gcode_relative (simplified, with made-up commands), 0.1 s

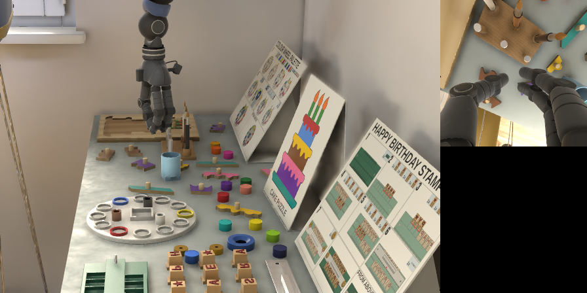R 527 7 96, 0 0 -100, 37 -93 0, 16, tips 0 -20 177, 15 19 178, -15 18 178. Camera 291 -1867 648, 21 93 -31, 98 -21 2

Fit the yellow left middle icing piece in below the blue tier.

G91 G1 X10.3 Y-23.9 Z-7.1 A0.0 B0.1 C6.9 S16.4
